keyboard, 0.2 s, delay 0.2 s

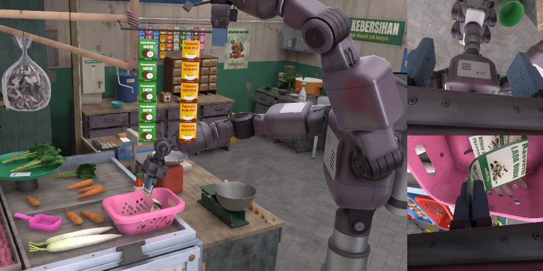R -190 742 1655, -29 94 -20, 80 35 49, 2. L 53 110 1328, 0 100 0, 9 0 100, 94. Camera 1727, 1 30 96, 100 -5 0

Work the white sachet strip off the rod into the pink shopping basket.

R> d5 f23 w4 q1 x2
